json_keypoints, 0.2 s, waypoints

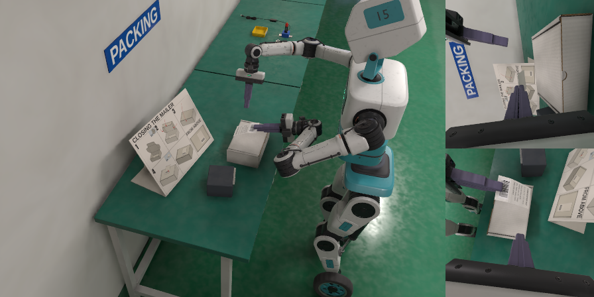R 570 -110 179, 0 31 -95, 100 0 0, 0. L 489 28 167, 98 2 -21, -21 1 -98, 0. Base. Camera 242 1422 1341, 21 -70 -68, -96 -28 0
{"right": {"points": [569.9, -146.9, 293.4, 559.7, -109.6, 179.4, 579.7, -109.7, 179.3]}, "left": {"points": [371.4, 25.6, 192.1, 486.7, 28.0, 157.5, 490.8, 27.9, 177.1]}, "base": [0.0, 0.0, 0.000]}

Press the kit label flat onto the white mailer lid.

{"right": {"points": [569.7, -147.6, 292.7, 559.7, -109.4, 179.0, 579.8, -109.5, 178.9]}, "left": {"points": [373.2, -16.0, 182.8, 487.2, -19.4, 143.9, 492.1, -19.6, 163.6]}}
